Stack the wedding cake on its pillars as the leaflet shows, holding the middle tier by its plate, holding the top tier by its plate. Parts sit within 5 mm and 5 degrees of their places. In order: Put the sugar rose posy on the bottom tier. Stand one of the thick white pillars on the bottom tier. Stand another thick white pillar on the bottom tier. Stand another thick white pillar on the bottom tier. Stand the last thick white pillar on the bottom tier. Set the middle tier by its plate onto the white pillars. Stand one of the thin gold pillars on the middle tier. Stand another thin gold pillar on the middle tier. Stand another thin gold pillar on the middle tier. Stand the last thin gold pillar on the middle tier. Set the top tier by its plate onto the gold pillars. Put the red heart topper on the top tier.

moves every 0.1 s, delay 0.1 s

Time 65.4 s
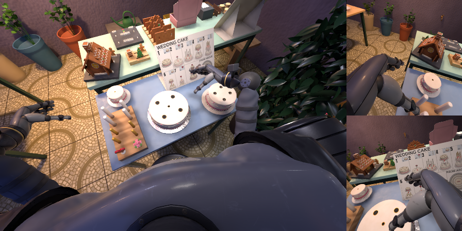C564 R523608353421562499489488599096t515488623i521606624m504606625r487607622l472604602e572630266 L384604310542567561583499444096t515512623i521394624m504394625r487393622l472396602e418628220 E484564

hold
Lm500502500
Li498500500m500519499r500511501l500502501
Li496500500m500544485r500542494l502524507
Li495500500m502555462r502563467l506554496
Lm502540456r503550448l507561468
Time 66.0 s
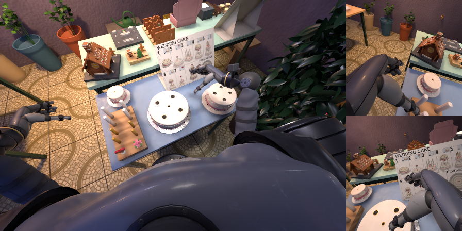C564 R523608353421562499489488599096t515488623i521606624m504606625r487607622l472604602e572630266 L384604310542567561583499444086t515512623i518395624m504428617r487423620l473411608e418628220 E484564

Li498500500r502523457l505538455
Ll501511465
Lm500501494l500500486
Lm500500495r500500498l501500497
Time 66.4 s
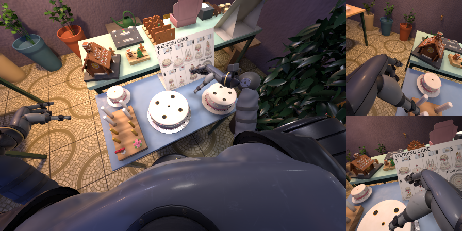C564 R523608353421562499489488599096t515488623i521606624m504606625r487607622l472604602e572630266 L384604310542567561583499444072t515512623i515395624m506457579r490461570l478462564e418628220 E484564

Lr500500498l501500498 B500500503
Lr500500498 B500500510
Lr500500498 B500500521
R499500500 L499500499l500500499 B500500533
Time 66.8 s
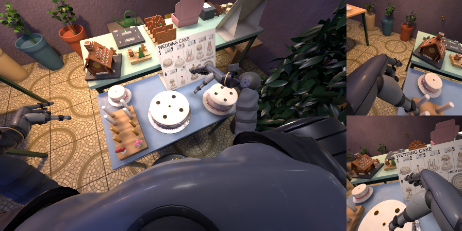C564 R523608353421562499489488599096t515488623i521606624m504606625r487607622l472604602e572630265 L384604310542567561583499444072t515512623i515395624m506456574r490461568l479462561e418628221 E484564

B500500543
Lr500499499l500499499 B500500551
R499500500 B500500559
L500500499r500499499 B500500566
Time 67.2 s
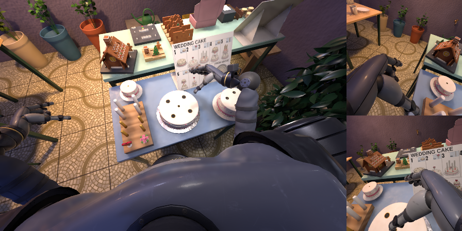C564 R523608353421562499489488599096t515488623i521606624m504606625r487607622l472604602e573630264 L384604310542567561583499444072t515512623i515395624m506456574r490460567l479461560e418628222 E484564

B500500572
B500500576
B500500579
B500500580
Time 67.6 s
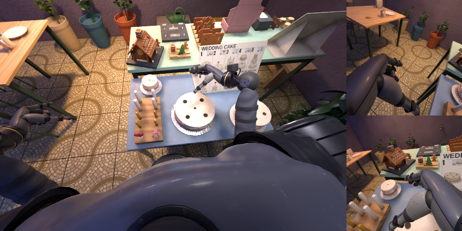C564 R523608353421562499489488599096t515488623i521606624m504606625r487607622l472604602e573630264 L384604309542567561583499444072t515512623i515394624m506456574r490460566l479461560e418628222 E484564

L500500499 B500500581
B500500580
B500500577
B500500572
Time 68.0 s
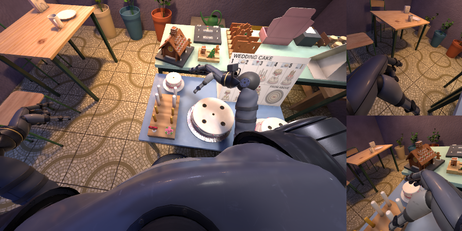C564 R523608353421562499489488599096t515488623i521606624m504606625r487607622l472604602e573630264 L384604309542567561583499444072t515512623i515394624m506456574r490460566l479461560e418628222 E484564

B500500567
B500500560
L500500501 B500500552
B500500542
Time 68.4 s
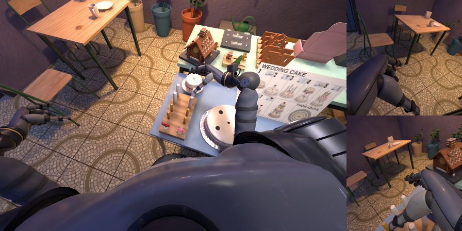C564 R523608353421562499489488599096t515488623i521606624m504606625r487607622l472604602e572630264 L384604309542567561583499444072t515512623i515394624m506456574r490460566l479461560e418628221 E484564

L501499501 B500500533
B500500523
R501500500 B500500512
R502500500 L501500501 B497500503
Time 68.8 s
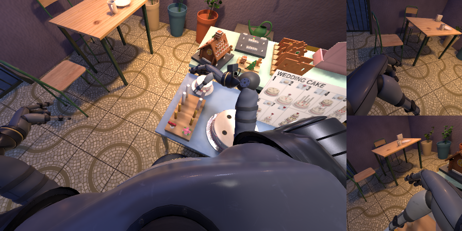C564 R523608353421562499489488599096t515488623i521606624m504606625r487607622l472604602e572630266 L384604310542567561583499444072t515512623i515394624m506456574r490460566l479461560e418628220 E484564

B487500500
R501499499 B473500500
B460500500
B449500499
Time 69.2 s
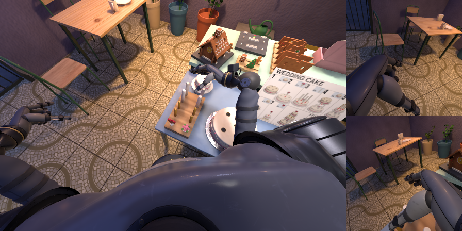C565 R523608352421562498489489599096t515488623i521606624m504606625r487607622l472604602e572629266 L384604309542567561583499444072t515512623i515394624m506456574r490460566l479461560e418628221 E484564

B442500499
B439500500
B440500500
B443500500
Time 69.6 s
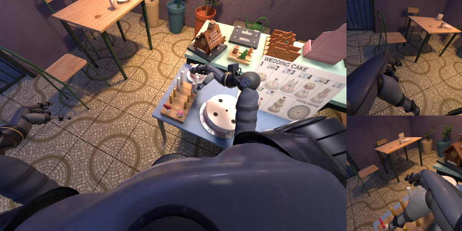C564 R523608353421562499489488599096t515488623i521606624m504606625r487607622l472604602e572630266 L384604310542567561583499444072t515512623i515394624m506456574r490460566l479461560e418628220 E484564

B450500500
B461500500
B475500500
B489500500
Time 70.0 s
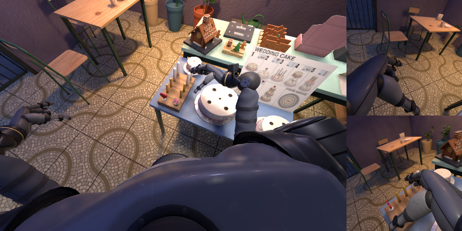C564 R523608353421562499489487599096t515488623i521606624m504606625r487607622l472604602e571630268 L384603310542567561583499444072t515512623i515394624m506456574r490460566l479461560e417628223 E484564

B498500495
B501500485
B500500472
R502499498 L502499499 B500500460
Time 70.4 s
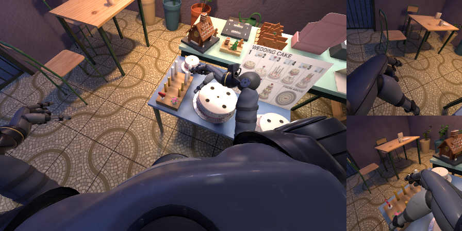C564 R523608353421562499489488599096t515488623i521606624m504606625r487607622l472604602e572630266 L384604310542567561583499444072t515512623i515394624m506456574r490460566l479461560e419628218 E484564

L502499500 B500500449
B500500441
R501501501 B500500433
B500500428
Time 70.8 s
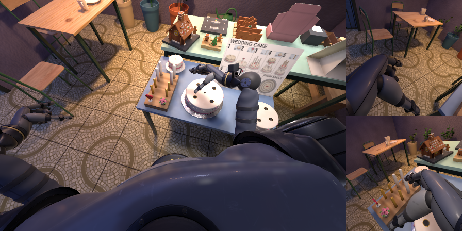C564 R523608353421562499489488599096t515488623i521606624m504606625r487607622l472604602e571630267 L384604310542567561583499444072t515512623i515394624m506456574r490460566l479461560e418628218 E484564

L501499500 B500500423
B500500421
B500500421
B500500424
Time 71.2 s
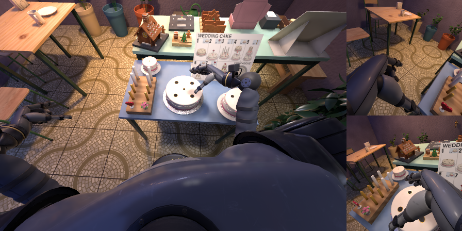C564 R523608353421562499489488599096t515488623i521606624m504606625r487607622l472604602e571629268 L384604310542567561583499444072t515512623i515394624m506456574r490460566l479461560e418628218 E484564

B500500427
B500500432
B500500440
B500500449
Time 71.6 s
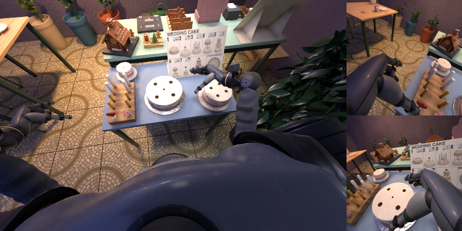C564 R523608353421562499489488599096t515488623i521606624m504606625r487607622l472604602e571629267 L384604310542567561583499444072t515512623i515394624m506456574r490460566l479461560e418628218 E484564

R499500500 L499500499 B500500459
B500500471
R499500500 B500500483
R498500500 L499500498
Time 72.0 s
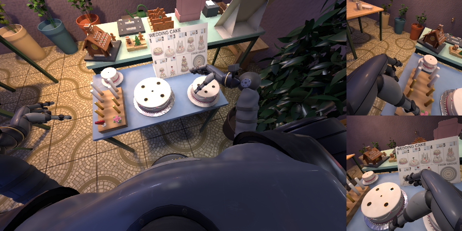C564 R523608353421562499489488599096t515488623i521606624m504606625r487607622l472604602e572630266 L384604310542567561583499444072t515512623i515394624m506456574r490460566l479461560e418628220 E484564

hold
hold
hold
hold
L507511500500499500500t500495501i500505501
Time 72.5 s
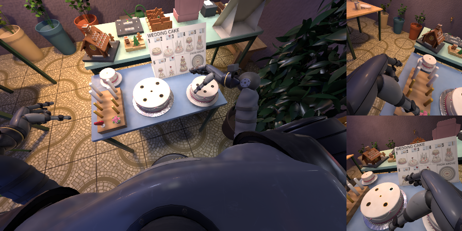C564 R523608353421562499489488599096t515488623i521606624m504606625r487607622l472604602e572630266 L384604310542567561583499444072t515512623i515394624m506456574r490460566l479461560e418628220 E484564

L515523501500497500500t500488501i500511501
L521532501501496500500t500488501i500513501e531503472
L525537501501495500500t500487500i500513500e523496457
L526540501501495500500t500488500i500506500e519491455
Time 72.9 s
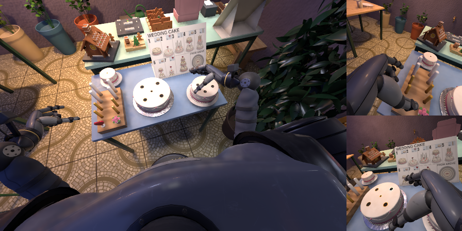C564 R523608353421562499489488599096t515488623i521606624m504606625r487607622l472604602e572630265 L389612310540567563585499447056t515502624i516406625m506456574r490460566l479461560e427629214 E484564

L526540501501495500500t500487500i500513500m500500499r500500499l500500499e517490461
L526541502501495500500t500497500i500504500m501500500e515490468
L526542502500495500500t500488499i500513499m500500499e513491475
L525541504500496500500t500501500i500498500m500500501e510493483
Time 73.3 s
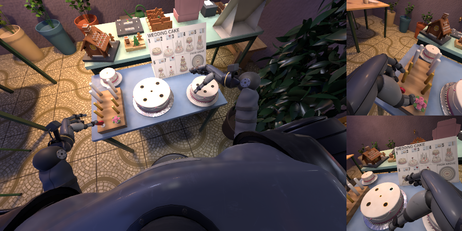C564 R523608353421562499489488599096t515488623i521606624m504606625r487607622l472604602e572630266 L400629311535566566588500453036t515489624i515418625m506456574r490460566l479461559e434626197 E484564

L522539506501496500500l500500501e507496491
L516532508r500500501e502499498
L510524508e498501502
L504513505e497501503
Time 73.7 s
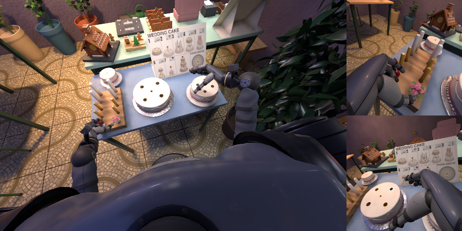C564 R523608353421562499489488599096t515488623i521606624m504606625r487607622l472604602e572630266 L409646314531566568591500458037t515489624i515417625m506456574r490460566l478461560e437624193 E484564

hold
hold
hold
L502507506t500496500i500503500r500500499l501500499e497502505
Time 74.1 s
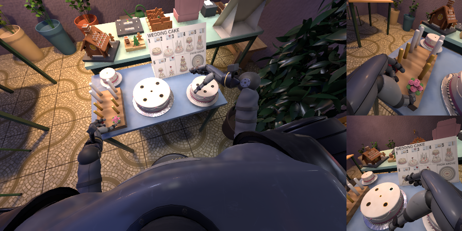C564 R523608353421562499489488599096t515488623i521606624m504606625r487607622l472604602e572630266 L410649315531566568591500458038t515489624i515416625m506456575r490460566l478461560e436624193 E484564

L505514512t500491500i500507500m500500497r500500497l501500498e494503509
L506516513t500497500i500502500m500500499r500500499l501500500e492504510
L505514512t500502500m500500501r500500501e492503510
L505512511m500500502l500500501e496504510
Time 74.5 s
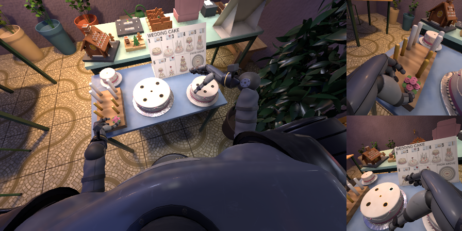C564 R523608353421562499489488599096t515488623i521606624m504606625r487607622l472604602e572629266 L412654319531566568591500458031t515484624i515421625m506456573r490460565l479461559e434625196 E484564

L505510510m500500501e497503509
hold
hold
L500500500
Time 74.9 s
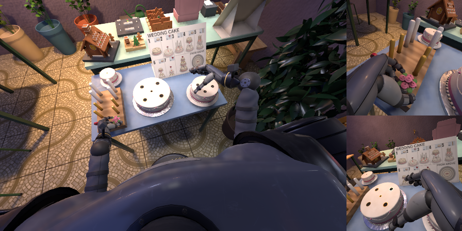C564 R523608353421562499489488599096t515488623i521606624m504606625r487607622l472604602e572630266 L414658323531566568591500458035t515488624i515419625m506456575r490460566l479461560e433626199 E484564

Lt500491500i500508500
Lt500488500i500512500
Lt500488500i500512500
Lt500498500i500502500m500500499r500500499
Lt500495499i500506499m500500497r500500497l500500498
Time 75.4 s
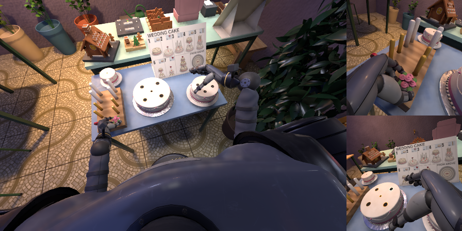C564 R523608353421562499489488599096t515488623i521606624m504606625r487607622l472604602e572630266 L414658323531566568591500458024t515480625i515426626m506457574r490460566l479461560e433626199 E484564

Ll501500497
Lt501491498i501509498m500500497r500500497
Lm500500497r500500497l501499497
Lm500500497r500500497
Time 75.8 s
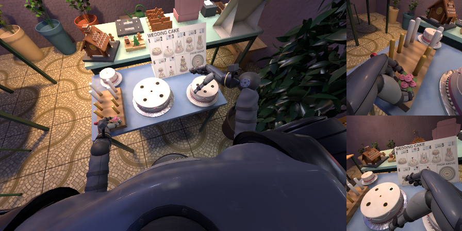C564 R523608353421562499489488599096t515488623i521606624m504606625r487607622l472604602e572630266 L414658323531566568591500458024t515480624i515427625m506456571r490460563l479461557e433626200 E484564

Lt500493499i500506499m500500497r500500497l500500498
Lt500495500i500504500m500500497r500499498l500499498
L500492500
L500480500t500494499m500499500
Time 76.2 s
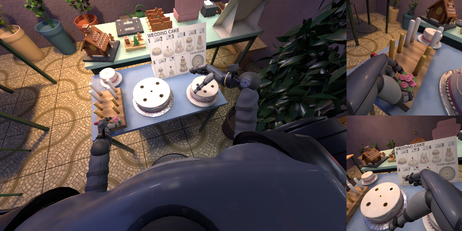C564 R523608353421562499489488599096t515488623i521606624m504606625r487607622l472604602e572630266 L414658323531566568591500458024t515480625i515427625m506456567r490460560l479460554e433626200 E484564

L501469502i501505499m500500501r500499501l500500501
L505463505
L513466513t500497500i500504500e500506517
L524473523i500502500e500509529
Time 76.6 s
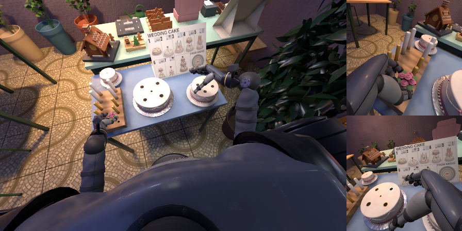C564 R523608353421562499489488599096t515488623i521606624m504606625r487607622l472604602e572630266 L415644324531566569591500458017t515476624i515431625m506456567r490459560l478459555e432627201 E484564

L531479532i500502500e493509537
L534484534t500497500i500503500e493508542
L535487534e492506544
L536487534t500497499i500504499e489502547
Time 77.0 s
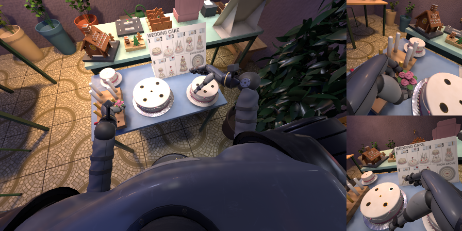C564 R523608353421562499489488599096t515488623i521606624m504606625r487607622l472604602e572630266 L427636336531566568591500458016t515475624i515432625m506456567r490459560l478459555e430630215 E484564

L535488535t501496499i501504499e485498550
L535490535e486495552
L535492535i500503500m500500501e488492553
L535493535t500499500e491489554
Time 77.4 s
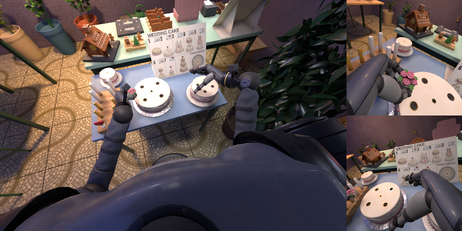C564 R523608353421562499489488599096t515488623i521606624m504606625r487607622l472604602e572630266 L444631353531566569591500459011t515471623i516435625m506456567r490459560l478459555e425630236 E484564

L535495535e496486552
L535498534t500498500e510488545
L529505528e518493530
L518514517
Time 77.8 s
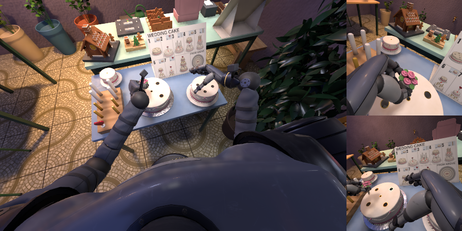C564 R523608353421562499489488599096t515488623i521606624m504606625r487607622l472604602e572630265 L459630368531566569591500458010t515471624i515436625m506457568r490459560l478459555e425625258 E484564

L508515507t500499500
L502508501i500501500m500500501r500500501l501501501
Lt499500500m500500502r500500502l501501502
Lr500501502
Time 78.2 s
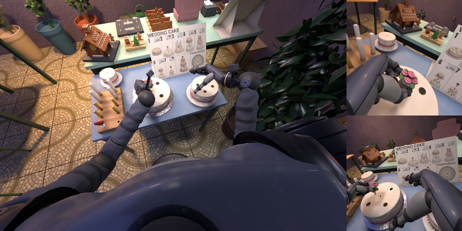C564 R523608353421562499489488599096t515488623i521606624m504606625r487607622l472604602e572630266 L462635371531566568591500458010t515471624i515435625m506457568r490459561l479460555e429625261 E484564

Li500501500m500500502
L500501500501500499500t501500500m500500502r500500501l500500501
L500502500503500498500
L500503499504500498500m500500502r500500501l500500501
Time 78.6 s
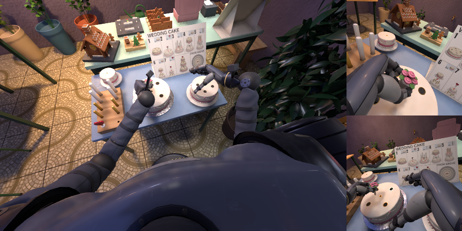C564 R523608353421562499489488599096t515488623i521606624m504606625r487607622l472604602e572630266 L462635371532565569591500458011t515472624i515435625m506457571r491459563l479460557e429625261 E484564

L500503499505500498500
L501503499505500498500
L501503499505500499500r499500501
L500503500505500499500
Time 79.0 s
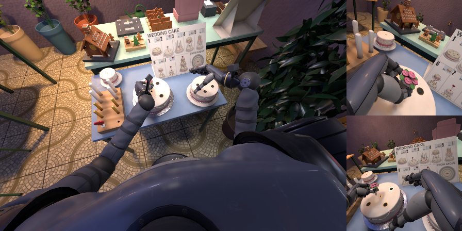C564 R523608353421562499489488599096t515488623i521606624m504606625r487607622l472604602e572630266 L463636371534559573591500458011t515472624i515435625m506457572r491459564l479460558e429626258 E484564

L500503500505500498500l500500501
L500503500505500498500
L501503499505500498500
L501503499506500498500t500499500
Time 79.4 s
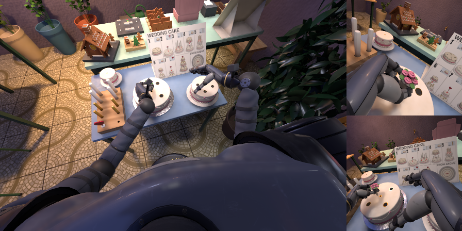C564 R523608353421562499489488599096t515488623i521606624m504606625r487607622l472604602e572630266 L463637371535553578591501458011t515472624i515435625m506457572r490459565l478460558e429627255 E484564

L500503500506500498500
L500503500505500498500
L500503500505500498500
L500502500505500498500
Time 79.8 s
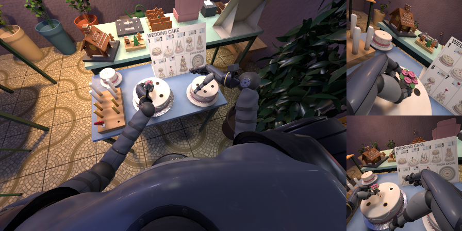C564 R523608353421562499489488599096t515488623i521606624m504606625r487607622l472604602e572630266 L463638371537545581591502458010t515471624i515435625m506457572r490459565l478460559e429628252 E484564

L500502500505500498500e499501497
L501503499505500498500
L501503499505500498500
L501502500504500499500
